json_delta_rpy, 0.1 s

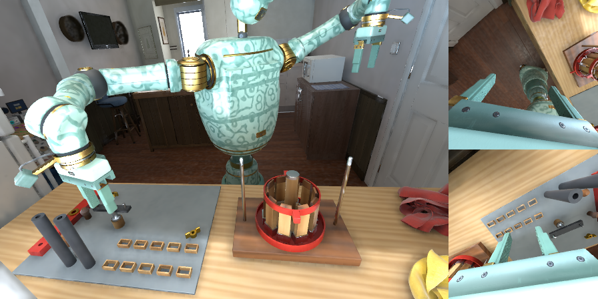R 249 -629 234, -1 1 -100, -85 -52 0, 50. L 398 255 428, 0 0 -100, 0 -100 0, 110. Base. Camera 725 -584 543, -74 49 -47, 59 80 -9

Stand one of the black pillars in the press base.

{"right": {"position": {"x": -16.9, "y": -20.5, "z": -0.8}, "rotation": {"roll": -0.2, "pitch": 0.2, "yaw": -3.4}}}
